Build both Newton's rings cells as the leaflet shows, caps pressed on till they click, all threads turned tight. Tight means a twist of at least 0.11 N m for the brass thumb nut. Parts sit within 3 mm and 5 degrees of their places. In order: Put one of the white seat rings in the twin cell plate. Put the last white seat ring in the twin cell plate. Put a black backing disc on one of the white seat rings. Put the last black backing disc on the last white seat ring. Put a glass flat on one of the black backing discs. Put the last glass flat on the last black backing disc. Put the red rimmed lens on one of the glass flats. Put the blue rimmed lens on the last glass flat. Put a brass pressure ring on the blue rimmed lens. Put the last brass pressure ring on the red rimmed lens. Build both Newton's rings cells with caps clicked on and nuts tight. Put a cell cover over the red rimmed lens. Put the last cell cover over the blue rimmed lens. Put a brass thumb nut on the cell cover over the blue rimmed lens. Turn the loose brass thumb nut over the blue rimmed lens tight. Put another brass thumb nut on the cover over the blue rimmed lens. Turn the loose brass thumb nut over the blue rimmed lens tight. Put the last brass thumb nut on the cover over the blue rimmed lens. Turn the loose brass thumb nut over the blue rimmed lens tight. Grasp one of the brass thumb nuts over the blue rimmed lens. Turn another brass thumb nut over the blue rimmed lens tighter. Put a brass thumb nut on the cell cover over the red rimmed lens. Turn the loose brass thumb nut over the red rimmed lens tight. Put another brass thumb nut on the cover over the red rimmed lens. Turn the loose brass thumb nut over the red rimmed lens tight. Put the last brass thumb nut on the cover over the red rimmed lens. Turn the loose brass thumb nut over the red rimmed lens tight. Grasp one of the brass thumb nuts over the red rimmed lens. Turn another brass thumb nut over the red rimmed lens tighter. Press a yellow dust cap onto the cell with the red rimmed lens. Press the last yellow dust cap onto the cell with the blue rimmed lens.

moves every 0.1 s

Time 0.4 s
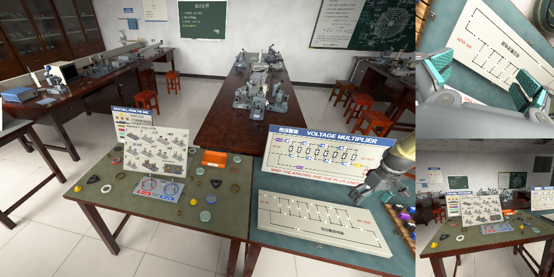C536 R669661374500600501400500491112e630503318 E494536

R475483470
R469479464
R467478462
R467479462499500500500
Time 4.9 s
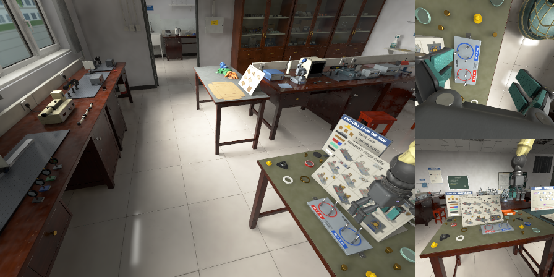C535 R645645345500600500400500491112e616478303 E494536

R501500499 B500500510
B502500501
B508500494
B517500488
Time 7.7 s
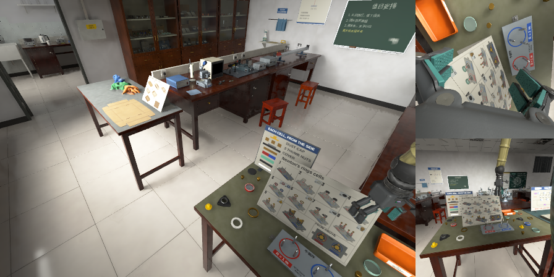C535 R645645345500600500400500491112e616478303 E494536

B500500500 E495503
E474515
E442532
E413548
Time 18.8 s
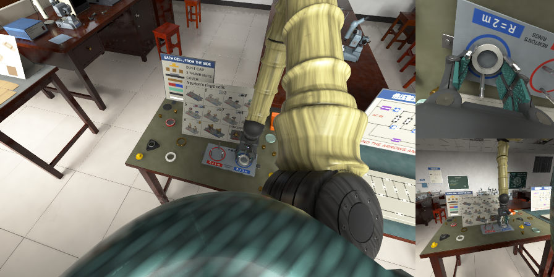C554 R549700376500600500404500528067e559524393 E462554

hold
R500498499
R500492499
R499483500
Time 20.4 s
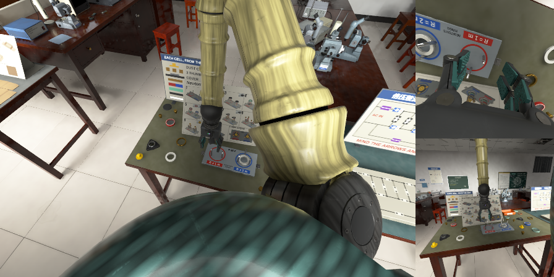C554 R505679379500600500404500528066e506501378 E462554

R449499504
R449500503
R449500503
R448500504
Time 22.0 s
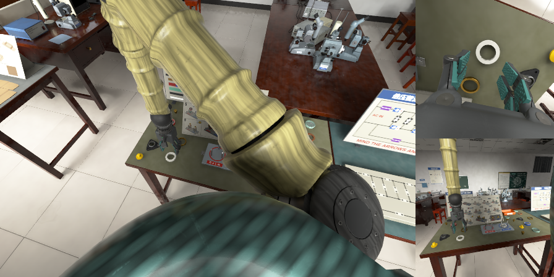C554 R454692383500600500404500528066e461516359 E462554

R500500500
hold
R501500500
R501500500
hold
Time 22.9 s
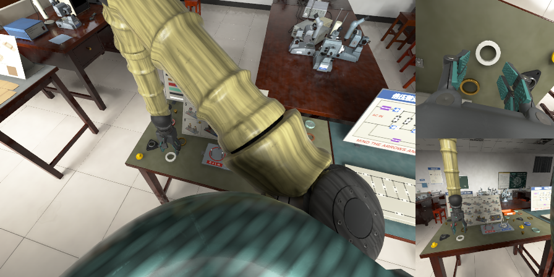C554 R454693383500600500404500528066e461519361 E462554

R499523499
R499520500
R500513499
R500506499
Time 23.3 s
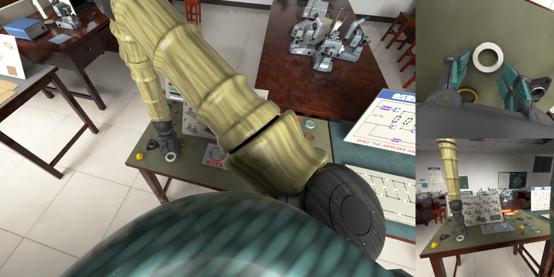C554 R454702383500600500404500528066e461526364 E462554

hold
hold
R499499500500500500480
hold
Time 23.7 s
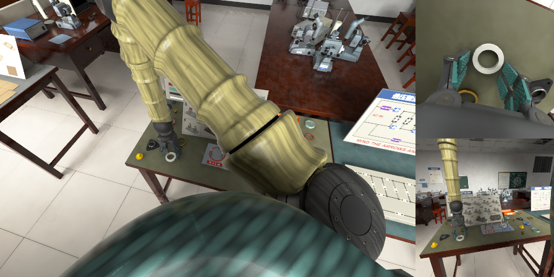C554 R454703383500600500404500528063e461527364 E462554

R500500500
hold
hold
hold
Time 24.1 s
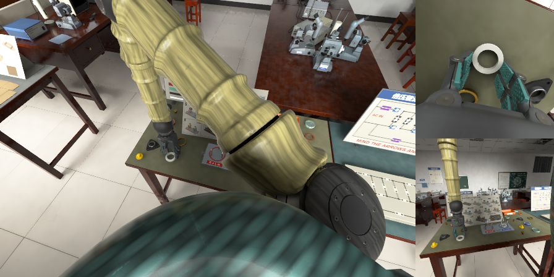C554 R454703383500600500404500528055e461527365 E462554

R507496500
R516491501
R527485502
R537480501
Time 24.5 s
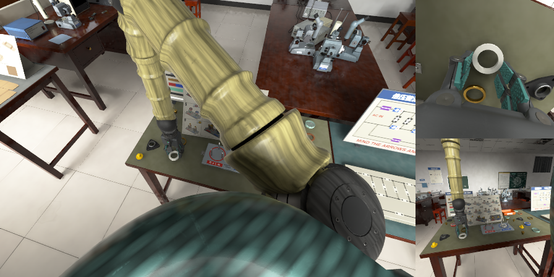C554 R461699383500600500404500528055e467523368 E462554

R543476502
R545476501
R545476501
R545475502
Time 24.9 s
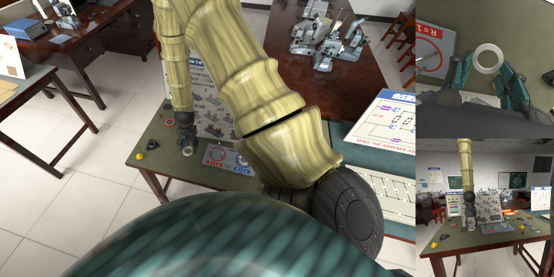C554 R478690384499600500404499528055e486511374 E462554

R545475502
R546476502
R546476502
R545479502
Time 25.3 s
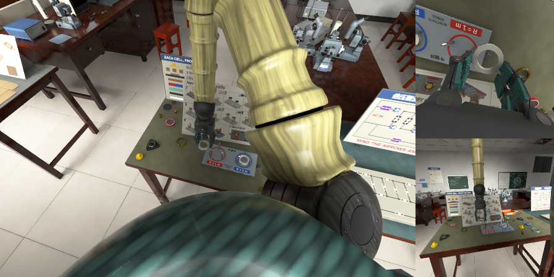C554 R501678385499600500404499528055e505500376 E462554

R541494502
R534510502
R520518503
R508518502
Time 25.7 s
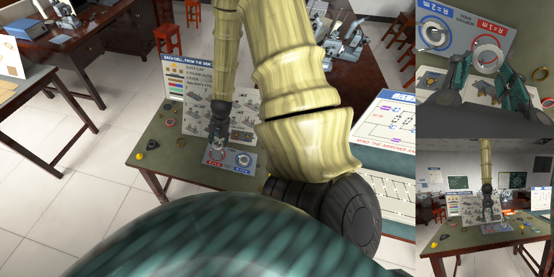C554 R515680386499600500404500528055e518502381 E462554

R501510500
hold
hold
hold
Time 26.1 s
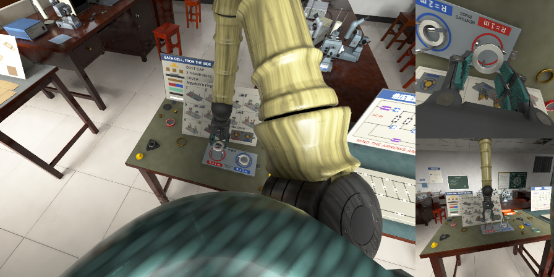C554 R516683386500600500404500528055e519505383 E462554

R500505499
R499511499
R499515499
R499518500
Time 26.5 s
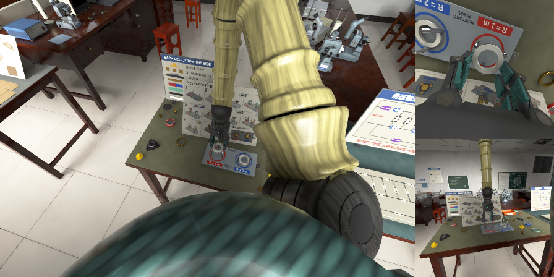C554 R515687386500600500404500528055e519509385 E462554

R500525500
R500529500
R500525499
R500516499e509518509
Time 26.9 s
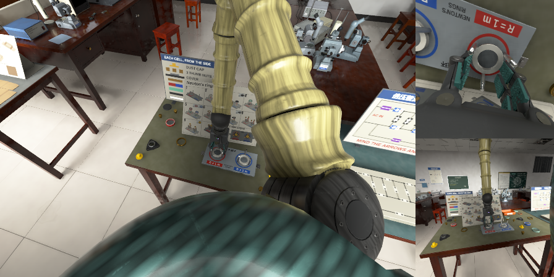C554 R515698386500600500404500528055e520520391 E462554

R500507499e508509505
Re502502501
hold
hold
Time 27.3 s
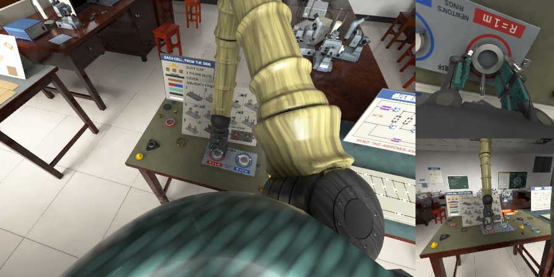C554 R516700386500600500404500528055e521523392 E462554

R499500500500500500511
hold
hold
hold
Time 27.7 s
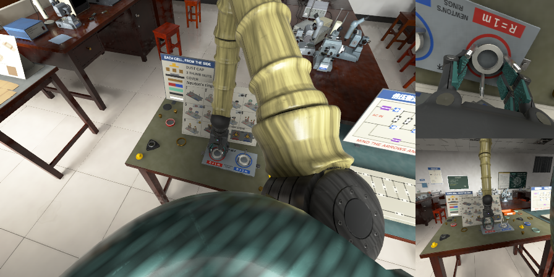C554 R515700386500600500404500528066e521523392 E462554

R500498499
R500491499
R499481500
R496468503
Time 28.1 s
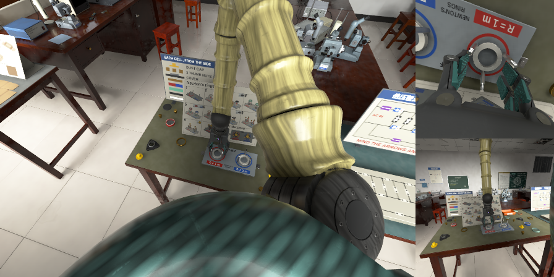C554 R515696386500600500404500528066e521518390 E462554

R490459508
R478463518500501500500
R465472526
R457481528500501499500
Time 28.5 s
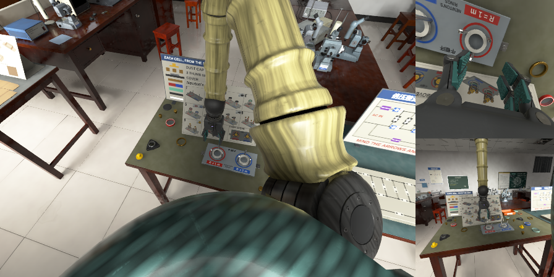C554 R506681394499600500404499529066e508504380 E462554

R453487525
R450490521500501500500
R449492518500501500500
R448493516500501500500
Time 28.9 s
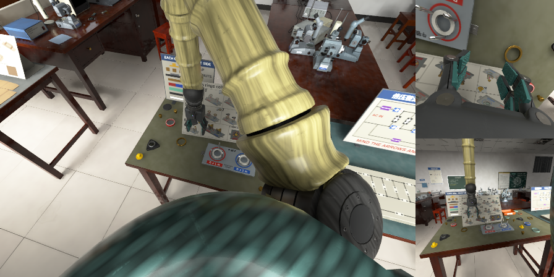C554 R484676404500600500405500530066e485503369 E462554

R448495516500501500500
R449497519
R451499523501501501500
R456503530501502501500e469523489
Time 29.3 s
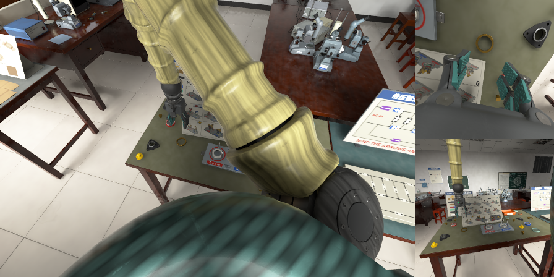C554 R462674412500600500405500532066e467509360 E462554

R460506536e474528495
R465509542500501500500
R473511546
R480513549501501501500
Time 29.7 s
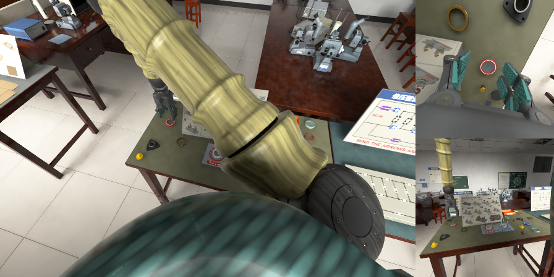C554 R447678430501600499406501533066e458523360 E462554

R485514551501501501500
R487515552501501501500
R487516552501501501500
R488517550501501501500
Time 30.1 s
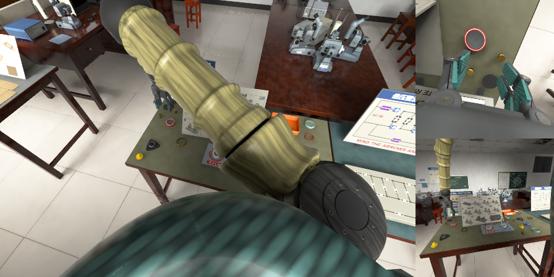C554 R439684452500600499406501535066e459543369 E462554

R489517545501501501500
R493516533
R497514520502501500500
R499508509
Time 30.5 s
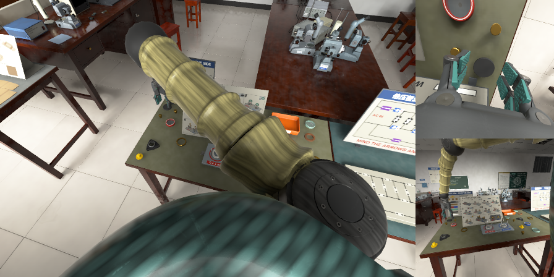C554 R435691466501600499407501536066e463561375 E462554

R501502502
hold
hold
hold
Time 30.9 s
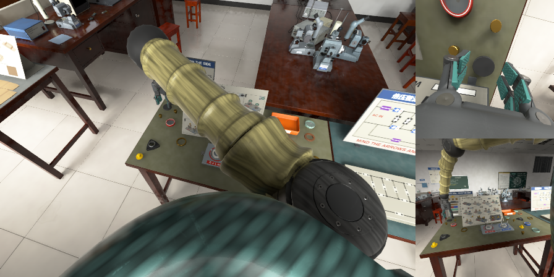C554 R435692467500600500407500536066e463561375 E462554

hold
R500504499
R499510499
R499518499
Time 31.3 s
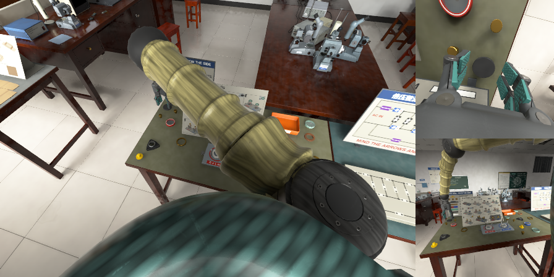C554 R435694467500600500407500536066e463563376 E462554

R499522499
R500520498
R499513499500500501500
R500506499e499508500
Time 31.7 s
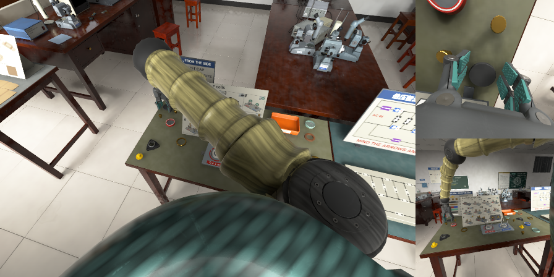C554 R435702467500600500407500536066e464570376 E462554

hold
R499499500
R500499500500500500480
hold
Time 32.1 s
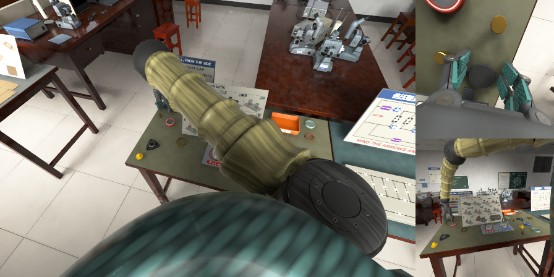C554 R435703467500600500407500536065e463571376 E462554

R500499500
hold
hold
hold
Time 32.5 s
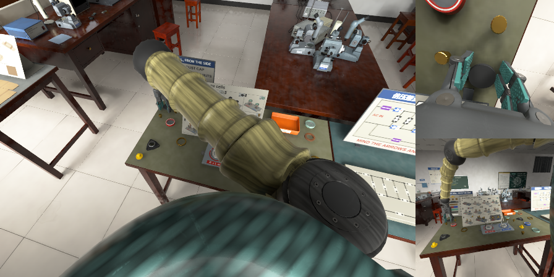C554 R435702467500600500407500536054e463571376 E462554

R501492497
R502484493500502500500
R505476481500506500500
R509472468500508499500
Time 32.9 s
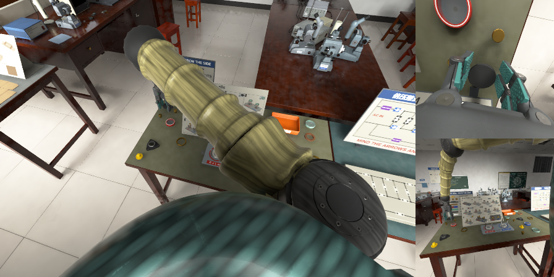C554 R437695461499600500409499542054e461561374 E462554

R510468461500510499500
R511468459499511499500
R512470457499511499500
R514475456499512499500
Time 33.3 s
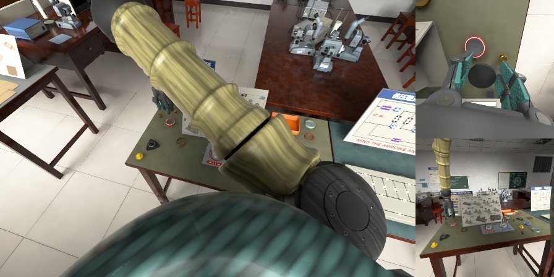C554 R442682443499600501417499556054e456537365 E462554

R515480453499512499500
R515485451499511500500e493465477
R517491451499511500500
R520497451499512499500
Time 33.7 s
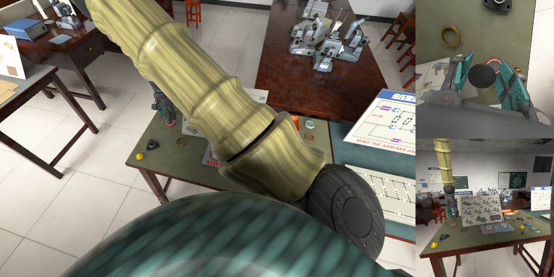C554 R449677422499600501428499570054e454521355 E462554

R526500454499512499500
R531500458499512500500
R536501463499511500500
R541501467499511500500
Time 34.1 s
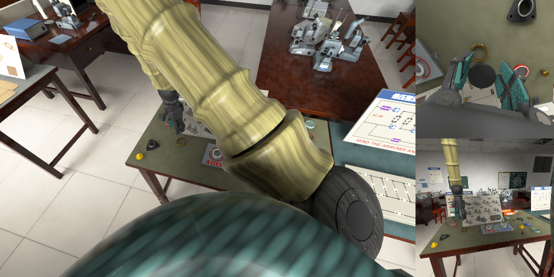C554 R464677404500600501442499581054e459511354 E462554

R543500471499511500500
R545500473499511500500
R546500476499511499500
R547500477499511499500
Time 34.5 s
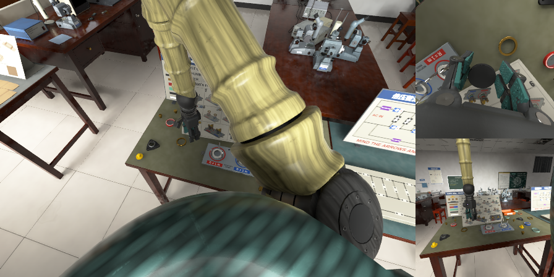C554 R484677393500600500456500590054e477503364 E462554

R547500476500511500500
R546501477500511500500
R545503479499510500500
R540507480499509500500
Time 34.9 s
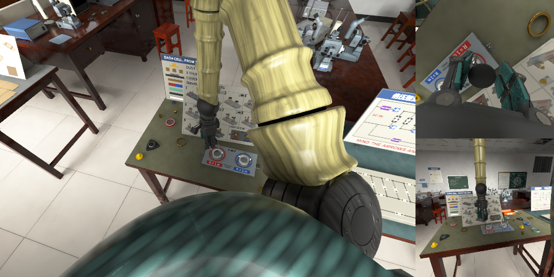C554 R501678384499600500470500595054e506501377 E462554

R527510486500506499500
R513512493500503499500
R504508497
hold
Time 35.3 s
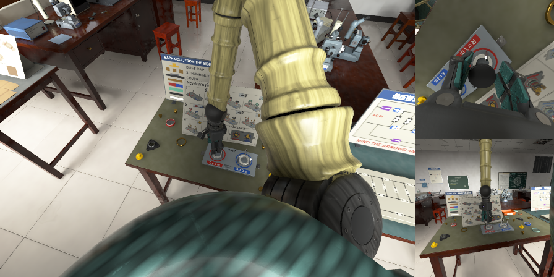C554 R510683380500600500476500597054e522505384 E462554

hold
hold
R500505500
R500510500
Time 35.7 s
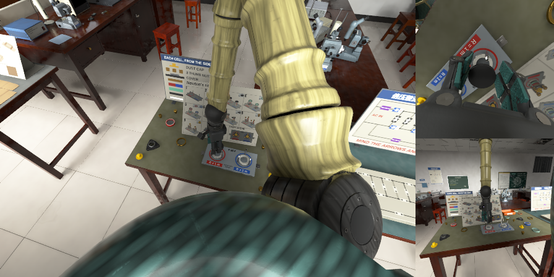C554 R510684381500600500476500597054e522506385 E462554

R500514499
R500516499
R500521500
R500526500
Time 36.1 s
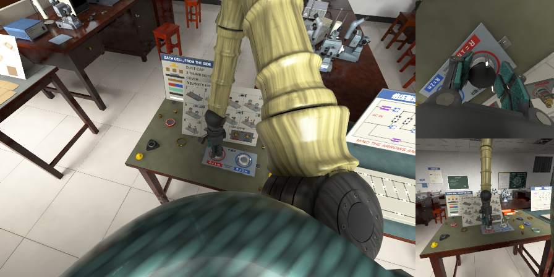C554 R510693381500600500476500597054e525515389 E462554

R500523499
R500516500e517520510
R500507500e512510505
Re506503502
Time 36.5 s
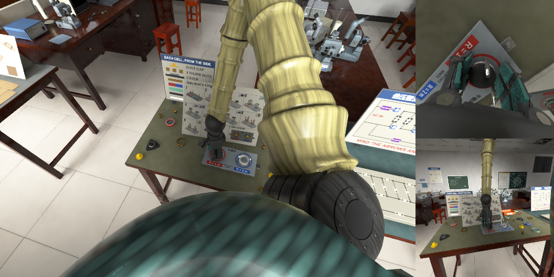C554 R510698381500600500476500597054e530523393 E462554

Re502501501
Re499500500
hold
hold
